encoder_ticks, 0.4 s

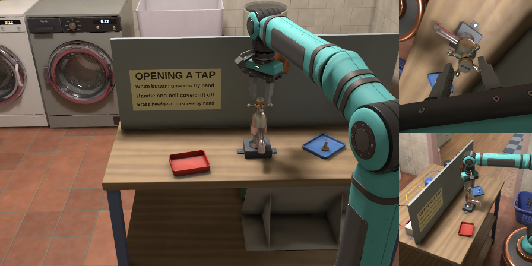R joints 8 -5 97 0 89 60, 595 -75 1045, 0 1 -100, 93 38 0, 42. Camera -413 582 1646, 78 -35 -52, -42 -91 -2
2141,1986,3146,2051,3059,2725,42

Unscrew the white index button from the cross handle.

2140,1985,3148,2050,3057,3401,42
